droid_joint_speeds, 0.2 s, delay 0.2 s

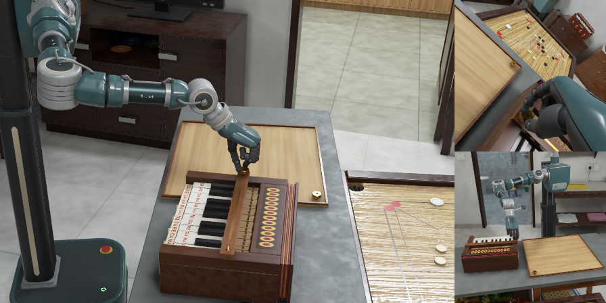R joints 42 82 -48 87 79 -46 8, 536 -499 155, 0 -1 -100, 100 -4 0, 0, tips 6 37 125, 25 55 124, 6 45 70, -10 42 62, -21 41 56. Torso joints 729. Base. Camera 312 -1855 960, 12 86 -49, 99 -12 2

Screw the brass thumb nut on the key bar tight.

[0.00, 0.00, 0.00, 0.00, 0.01, 0.00, -0.01, 1.00, 0.016, 0.002, -0.011, -0.005, 0.001, -0.002, 0.000, 0.000, 0.000, 0.000, 0.000, 0.000, 0.000, 0.000, 0.000, 0.000, 0.000, 0.000, 0.00]
